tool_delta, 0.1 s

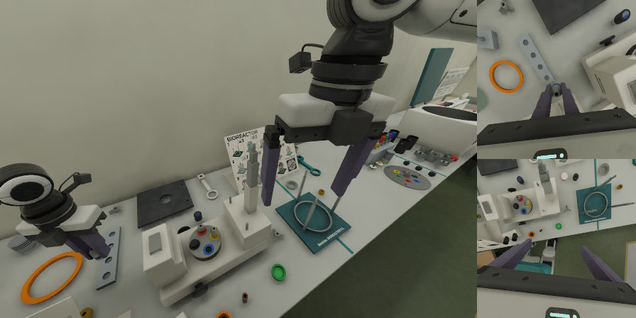R 118 214 200, 0 100 0, 99 0 16, 128. L -382 457 206, 0 100 1, 99 0 12, 24. Base. Head -9 35. Camera 1375, 0 58 82, 100 0 0

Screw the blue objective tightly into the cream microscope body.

R500500500 L500524454500500493494
